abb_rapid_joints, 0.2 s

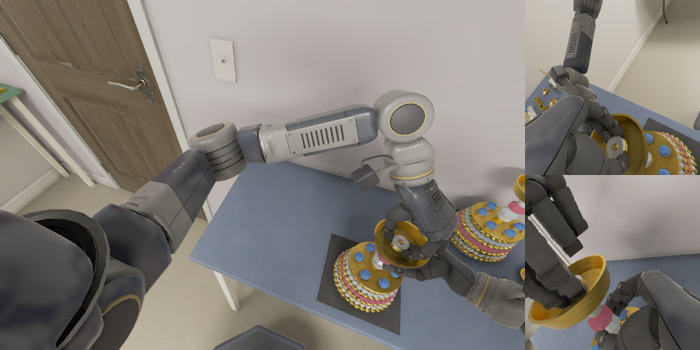R joints 94 68 -114 106 139 -43 -17, 369 -152 144, -24 88 -40, 97 26 0, 22, tips 19 28 124, 24 64 125, 8 67 125, -10 43 56, -22 42 51. L joints -2 78 -65 78 98 -84 -43, 364 -145 225, 0 1 -100, 50 87 0, 22, tips 18 -28 124, 24 -64 125, 6 -65 125, -10 -42 56, -22 -42 51. Torso joints 591. Base. Camera 104 26 628, 60 23 -76, 36 -93 0
T_ROB_R: MoveAbsJ [94.2,67.6,-114.4,106.0,139.1,-42.8,-16.9], vmax, fine, tool0;
T_ROB_R: g_MoveTo 22.4;
T_ROB_R: Set_thumb [18.7,28.0,123.8];
T_ROB_R: Set_index [23.7,63.6,124.8];
T_ROB_R: Set_middle [7.7,67.0,124.8];
T_ROB_R: Set_ring [-10.3,42.8,56.1];
T_ROB_R: Set_little [-22.1,42.4,50.8];
T_ROB_L: MoveAbsJ [-1.8,78.1,-65.4,77.8,97.9,-84.1,-42.8], vmax, fine, tool0;
T_ROB_L: g_MoveTo 21.9;
T_ROB_L: Set_thumb [18.0,-27.8,124.0];
T_ROB_L: Set_index [24.4,-64.2,125.2];
T_ROB_L: Set_middle [5.6,-65.2,125.2];
T_ROB_L: Set_ring [-10.1,-42.3,56.2];
T_ROB_L: Set_little [-21.9,-41.9,51.0];
Set_torso [590.6];
Set_base [0.0,0.0,0.0];

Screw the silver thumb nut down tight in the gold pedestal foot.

T_ROB_R: MoveAbsJ [94.2,67.2,-114.6,105.8,138.7,-42.8,-17.5], vmax, fine, tool0;
T_ROB_R: g_MoveTo 7.0;
T_ROB_R: Set_thumb [9.2,41.6,119.4];
T_ROB_R: Set_index [23.7,59.8,123.8];
T_ROB_R: Set_middle [6.9,58.9,122.6];
T_ROB_R: Set_ring [-10.6,42.3,55.9];
T_ROB_R: Set_little [-21.7,42.4,50.7];
T_ROB_L: MoveAbsJ [-6.1,80.1,-65.3,69.4,103.8,-91.0,-58.5], vmax, fine, tool0;
T_ROB_L: g_MoveTo 6.5;
T_ROB_L: Set_thumb [12.0,-48.8,117.0];
T_ROB_L: Set_index [22.1,-53.5,121.4];
T_ROB_L: Set_middle [5.8,-53.4,120.4];
T_ROB_L: Set_ring [-10.1,-43.3,55.2];
T_ROB_L: Set_little [-21.2,-41.1,51.6];
Set_torso [589.5];
Set_base [0.1,0.1,0.0];
